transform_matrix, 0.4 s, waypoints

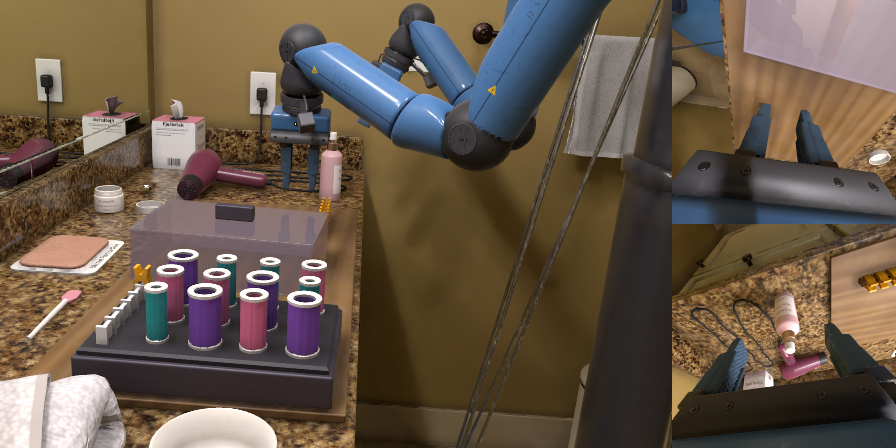R 355 -440 196, 39 -4 -92, 10 99 0, 94. L 465 -71 132, 1 -17 -98, 100 0 0, 33. Base. Camera 356 1045 399, 4 -96 -29, -100 -6 6
right matrix: -0.915 0.101 0.390 0.355 0.092 0.995 -0.042 -0.440 -0.392 -0.002 -0.920 0.196; gripper: 0.094
left matrix: -0.004 1.000 0.005 0.465 0.985 0.005 -0.173 -0.071 -0.173 0.005 -0.985 0.132; gripper: 0.033
base: 0.000 0.000 0.000

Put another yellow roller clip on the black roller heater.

right matrix: -0.915 0.101 0.390 0.355 0.092 0.995 -0.041 -0.440 -0.392 -0.002 -0.920 0.196
left matrix: -0.004 1.000 0.005 0.432 0.984 0.005 -0.178 -0.154 -0.178 0.004 -0.984 0.104
